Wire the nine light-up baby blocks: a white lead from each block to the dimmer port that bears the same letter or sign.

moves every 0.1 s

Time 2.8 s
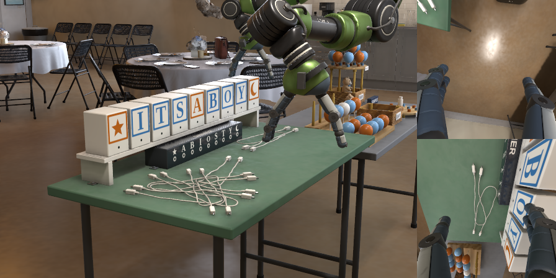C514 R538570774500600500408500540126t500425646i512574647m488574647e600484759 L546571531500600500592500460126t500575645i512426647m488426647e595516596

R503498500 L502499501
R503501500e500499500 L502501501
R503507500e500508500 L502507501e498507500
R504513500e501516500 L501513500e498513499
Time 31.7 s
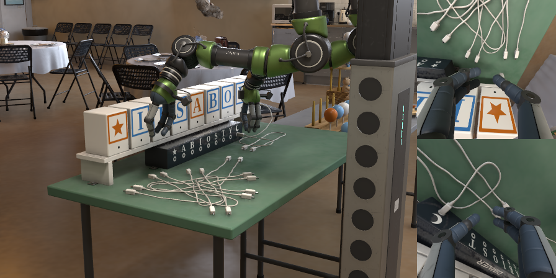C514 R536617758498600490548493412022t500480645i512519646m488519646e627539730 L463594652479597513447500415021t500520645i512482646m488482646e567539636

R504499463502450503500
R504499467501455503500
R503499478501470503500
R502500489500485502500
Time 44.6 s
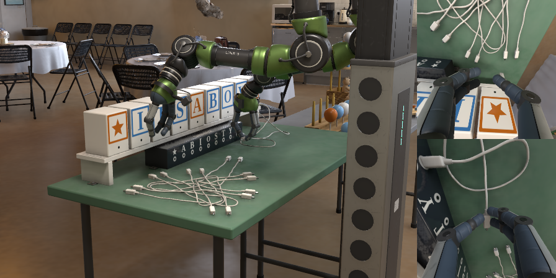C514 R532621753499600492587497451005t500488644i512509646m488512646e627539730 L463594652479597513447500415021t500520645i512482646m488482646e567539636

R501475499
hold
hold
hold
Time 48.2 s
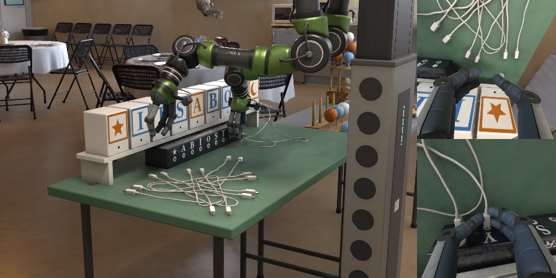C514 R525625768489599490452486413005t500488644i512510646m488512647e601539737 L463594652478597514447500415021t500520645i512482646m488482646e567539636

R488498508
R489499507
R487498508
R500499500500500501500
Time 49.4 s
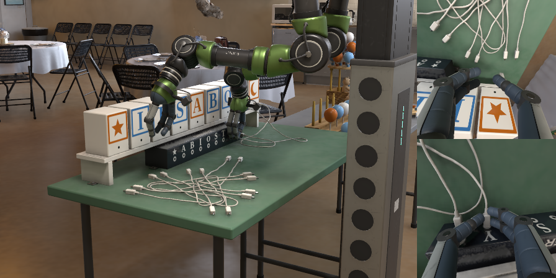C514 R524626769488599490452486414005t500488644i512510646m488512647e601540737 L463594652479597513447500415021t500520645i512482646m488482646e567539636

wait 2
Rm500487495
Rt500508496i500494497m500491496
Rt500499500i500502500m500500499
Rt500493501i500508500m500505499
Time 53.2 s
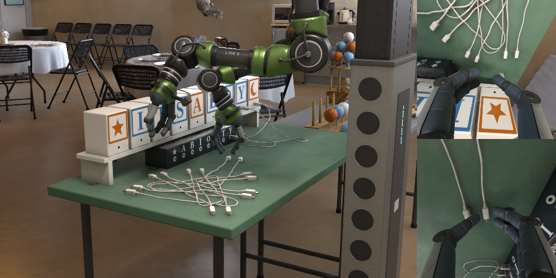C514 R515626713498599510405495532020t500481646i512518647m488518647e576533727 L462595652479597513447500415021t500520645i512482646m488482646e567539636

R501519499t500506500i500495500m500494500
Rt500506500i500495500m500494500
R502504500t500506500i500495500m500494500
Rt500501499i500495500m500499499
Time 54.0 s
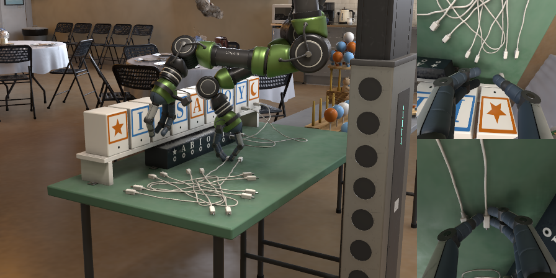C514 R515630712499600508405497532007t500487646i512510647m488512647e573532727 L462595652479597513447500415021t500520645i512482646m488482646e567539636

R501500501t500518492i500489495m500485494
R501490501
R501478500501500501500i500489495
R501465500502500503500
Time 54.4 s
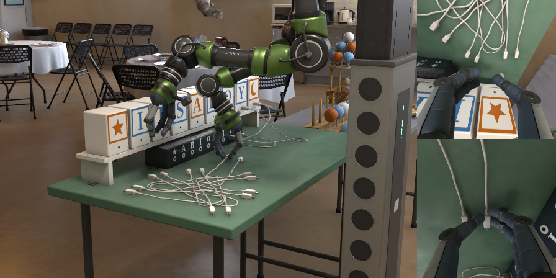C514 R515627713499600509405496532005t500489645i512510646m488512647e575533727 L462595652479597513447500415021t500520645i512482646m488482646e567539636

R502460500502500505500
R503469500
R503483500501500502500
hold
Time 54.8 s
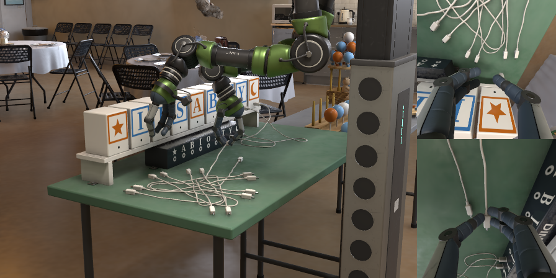C514 R515617713494599510406491532005t500489645i512510646m488512647e583536728 L463594652478597514447500415021t500520645i512482646m488482646e567539636

hold
hold
hold
hold
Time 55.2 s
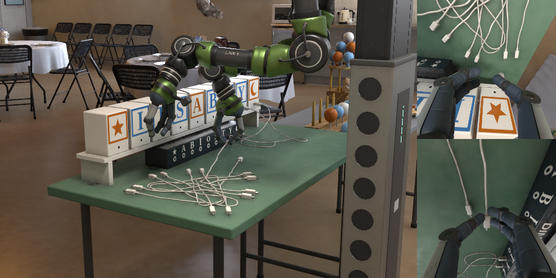C514 R515617713494599511406491532005t500489645i512510646m488512647e583536728 L462595652479597513447500415021t500520645i512482646m488482646e567539636

hold
hold
hold
R502501507504487505500
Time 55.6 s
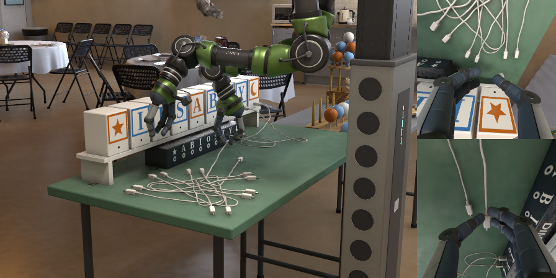C514 R515617713494599511406491532005t500489645i512510646m488512647e583536728 L463594652479597513447500415021t500520645i512482646m488482646e567539636

R503502514507473509500
R505503521507460508500
R504503525505453504500
R503504526502451499500
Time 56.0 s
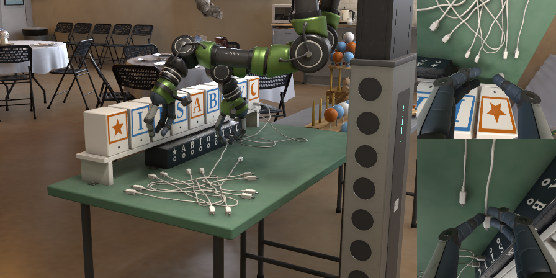C514 R515618719481598512402482491005t500489645i512510646m488512647e590538729 L463594652479597514447500415021t500520645i512482646m488482646e567539636

R500505526500450496500
R498506526498450494500
R496508525497451494500
R494510523498452496500
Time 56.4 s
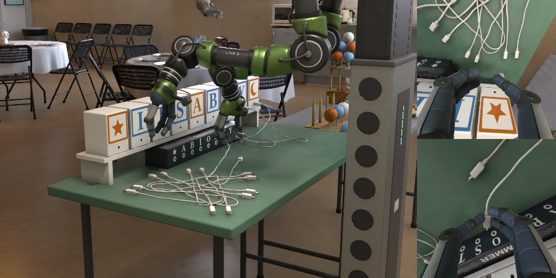C514 R514620727483599499423486437005t500489645i512510647m488512647e591538730 L462595652479597513447500415021t500520645i512482646m488482646e567539636

R491512521498456498500
R489513518499469499500
R489512514
R492509508
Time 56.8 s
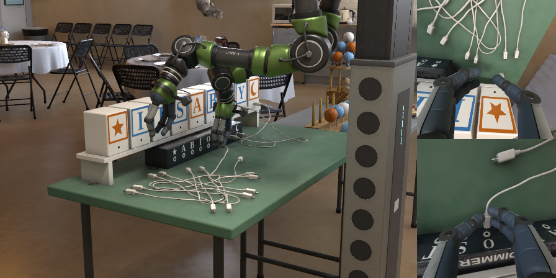C514 R510624734488599490454486412005t500489645i512510647m488512648e589538732 L463594652478597513447500415021t500520645i512482646m488482646e567539636

hold
hold
R501499500
hold
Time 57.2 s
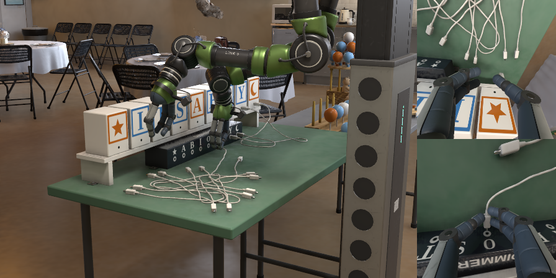C514 R509626735488599491455486412005t500489645i512510647m488512648e588537732 L462594652479597513447500415021t500520645i512482646m488482646e567539636

hold
R500499501
R498499501
R496499502
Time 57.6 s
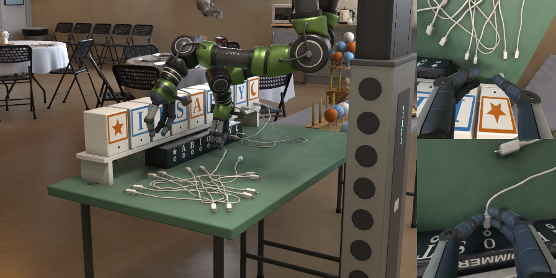C514 R508626735488599491454486412005t500489645i512510647m488512648e587537732 L463594652479597513447500415021t500520645i512482646m488482646e567539636

R496499503
R496499504
R496499505
R495499505
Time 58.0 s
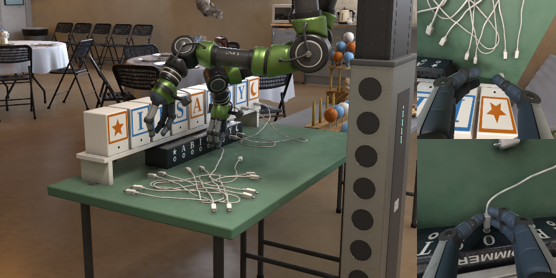C514 R507625736488599491454486412005t500489645i512510647m488512648e586537732 L463594652479597513447500415021t500520645i512482646m488482646e567539636

R494499505
R493499505
R492498506
R491498506
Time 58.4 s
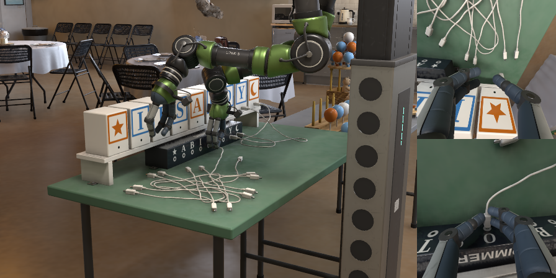C514 R506625737489599490455486412005t500490645i512511647m488513648e584536732 L463594652478597514447500415021t500520645i512482646m488482646e567539636

R490498507
R488499507
R489499507
R488498508
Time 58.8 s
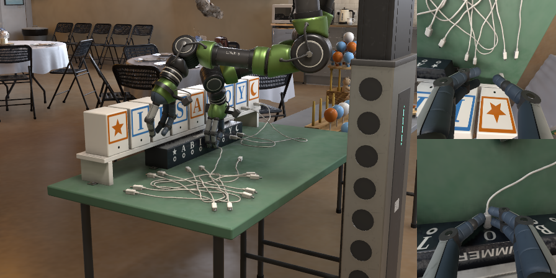C514 R504626738489599490455486412005t500490645i512511647m488513648e582535732 L463594652478597514447500415021t500520645i512482646m488482646e567539636

R500500500500500500500
R501499500501500501500
hold
R500499500500500501500
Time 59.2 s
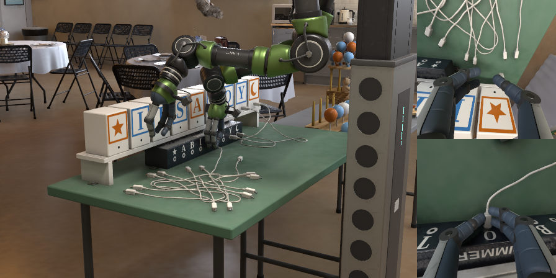C514 R504626738489599491455487412005t500490645i512512647m488514648e582536732 L463594652479597513447500415021t500520645i512482646m488482646e567539636

hold
hold
R500498500501500502500
R501499499
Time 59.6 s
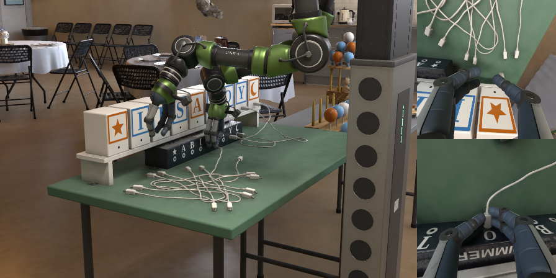C514 R504625737489599491455486412005t500490645i512511647m488514648e583536732 L463594652478597513447500415021t500520645i512482646m488482646e567539636

hold
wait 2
Rt500513494i500489496m500485494
R501498499t500504497i500497498m500493496
Rt500494500i500504500m500502498
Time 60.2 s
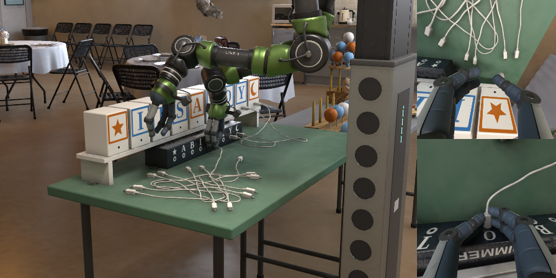C514 R504625737488599491455486412006t500489645i512511647m488513648e584536732 L463594652479597513447500415021t500520645i512482646m488482646e567539636

Rt500491501i500507500m500505499
Rt500491501i500508500m500506499
hold
Rt500498500i500502500m500502500
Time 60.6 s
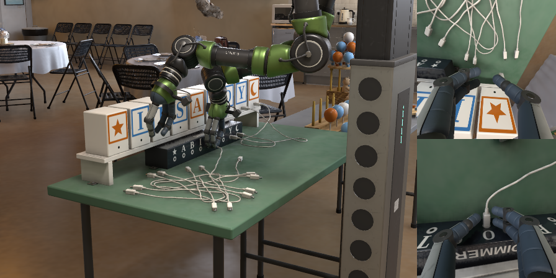C514 R504625737487599491455486412021t500480646i512518646m488518646e584536732 L463594652478597513447500415021t500520645i512482646m488482646e567539636

hold
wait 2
L506503505500503499500
L516509515499510498500
R503491500 L527517527498517496500
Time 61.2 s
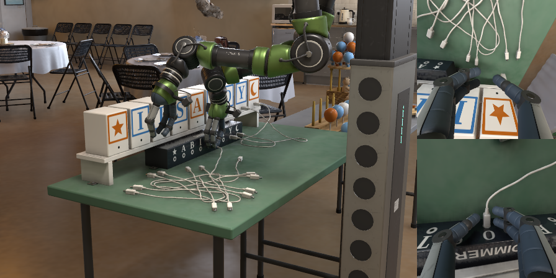C514 R504625737488599491455486412022t500480646i512519646m488519647e584536732 L464596654480597514443500418021t500520645i512482646m488482646e568539635

R508477499 L536524537497523495500
R518466506501501501500 L541527542496526495500
R530465520503502501500 L544529544496527495500
R541469534504502502500 L545529544496528495500
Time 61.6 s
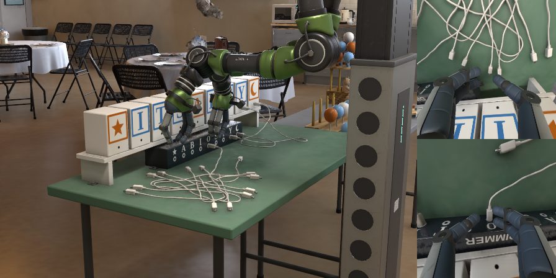C514 R509616739487599493454487412022t500480646i512519646m488519647e593538733 L477605668490599514422501437021t500520645i512482646m488482646e571538630

R547473542505503502500 L544528544496528495500
R549476546505503502500 L540526541496526496500
R549476546506503502500 L534522535496521497500
R548476546506502502500 L524516525497515498500
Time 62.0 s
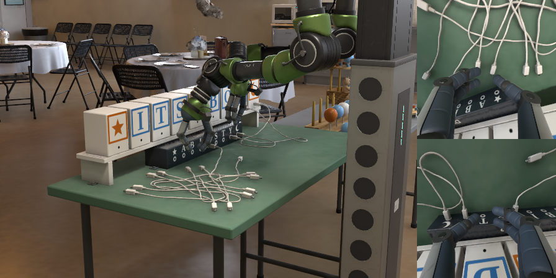C514 R525607756484599498452491413022t500480646i512519646m488519647e611540734 L491614683499600510407502464021t500520645i512482646m488482646e567538625

R547474545506502502500 L514508513
R547473544506503502500 L506503505
R547472543506503502500 L502500501501501499500
R547472543506503502500
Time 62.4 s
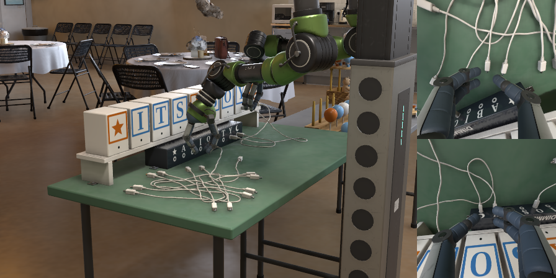C514 R540598772481598505450494414022t500480646i512519646m488519647e625539729 L494617687501600508404503471021t500520645i512482646m488482646e566538625

R546472543506503502500
R543474540506503502500
R536478534505502501500
R526484524504501501500
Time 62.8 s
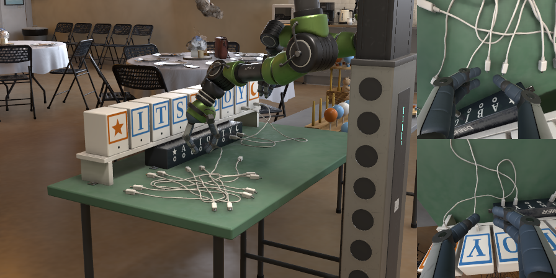C514 R555589787478597511447498415022t500480646i512519646m488519647e631537721 L494616687501600509404504471021t500520645i512482646m488482646e566538625

R514491513
hold
hold
hold
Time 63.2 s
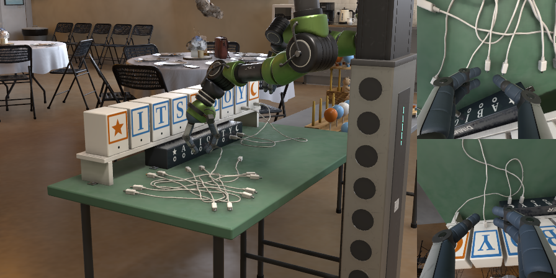C514 R558586790478597513447499415022t500480646i512519646m488519647e632537719 L494617687501600509404504471021t500520645i512482646m488482646e566538625

hold
hold
hold
R500500499
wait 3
L501511496
L502523493500499501500
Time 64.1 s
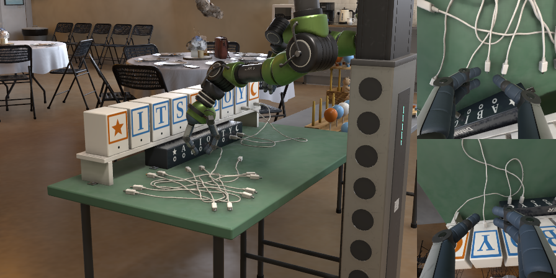C514 R558587790478597513447499415022t500480646i512519646m488519647e632537719 L494618686501600509404504471021t500520645i512482646m488482646e566538625

L502531492
L502531494500498501500t500496500i500504500m500504500
L501526497500499500500
L501520498t500495500i500505500m500505500
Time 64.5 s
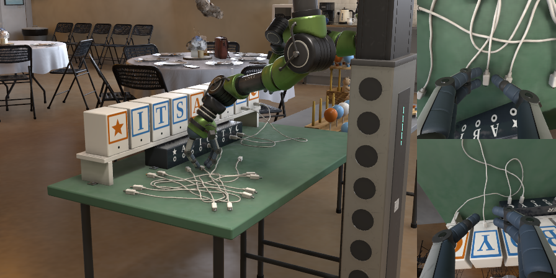C514 R558586790478597513447499415022t500480646i512519646m488519647e632537719 L494629684501600508405503469015t500517645i512485646m488485646e565538626

L501511499t500495500i500505500m500505500
Lt500495500i500505500m500505500
L501502500t500498500i500505500m500500501
Lt500501500i500505500m500499500
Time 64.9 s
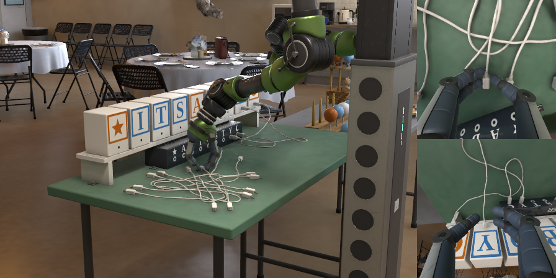C514 R558586790478597513447499415022t500480646i512519646m488519647e632537719 L494630684500600508405503469009t500514646i512489647m488487647e564538627

Lt500497499i500502499m500504499
Lt500491496i500505497m500509496
Lt500484493i500509496m500513495
L500500499t500484493i500511495m500513494
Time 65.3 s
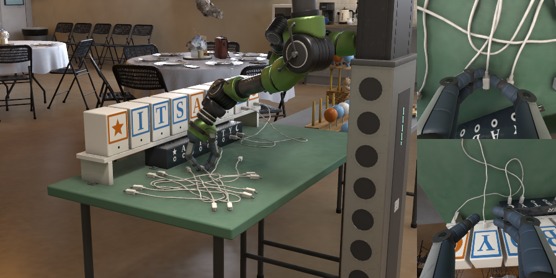C514 R558587790478597513447499415022t500480646i512519646m488519647e632537719 L494630684500600508405503469006t500512644i512490646m488488646e564538627

L501490499
L501477499
L501464500
L501459500
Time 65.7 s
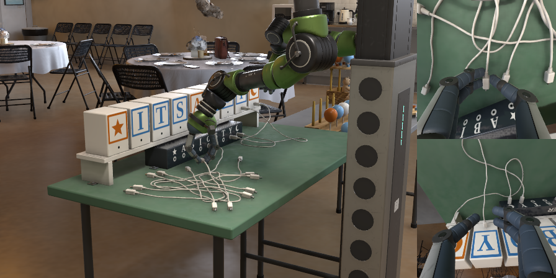C514 R558587790478597513447499415022t500480646i512519646m488519647e632537719 L494622684501600508405503469006t500512644i512490646m488488646e565538625

L501469499
hold
hold
hold
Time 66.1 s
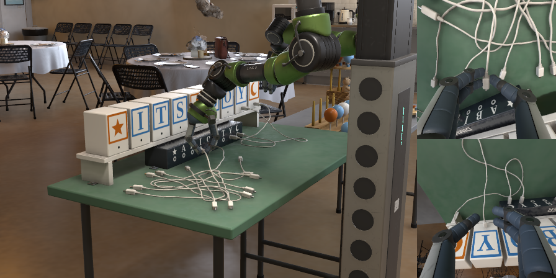C514 R558586790478597513447499415022t500480646i512519646m488519647e632537719 L495617684501600509405503469006t500512644i512490646m488488646e567537624

L500500500
hold
hold
L490497491500496500500
L479494481499492500500
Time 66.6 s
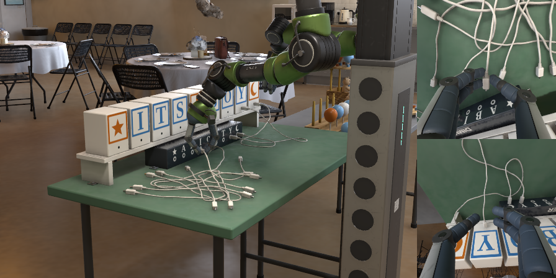C514 R558586790478597513447499415022t500480646i512519646m488519647e632537719 L494616684501600508405503468006t500512644i512490646m488488646e567537624

L467491471499487501500
L460489465499484501500
L455487460499482501500
L452486458499482501500
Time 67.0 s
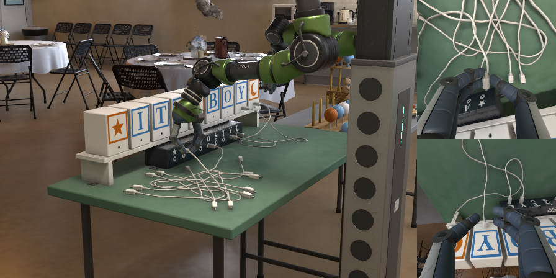C514 R558587790478597513447499415022t500480646i512519646m488519647e632537719 L481613672499600508412503452006t500512644i512490646m488488646e568538630

L451487457498481501500
L450487457498481501500
L449487459498481501500
L448487464498481501500
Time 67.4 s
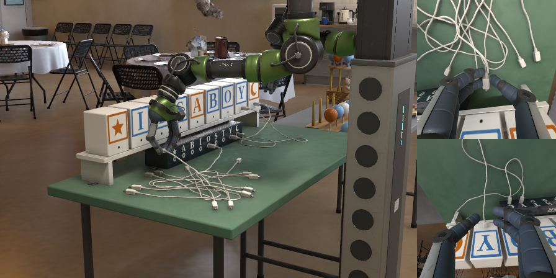C514 R558587790478597513447499415022t500480646i512519646m488519647e632537719 L464609657497600506425502434006t500512644i512490646m488488646e560540638

L449489478498483501500
L452492492498486501500
L461495504498491500500
L472497510
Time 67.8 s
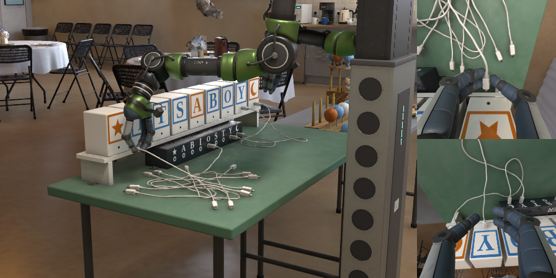C514 R558587790478597513447499415022t500480646i512519646m488519647e632537719 L447606651496600504438500421006t500512644i512490646m488488646e544540642

L485498509
hold
hold
hold
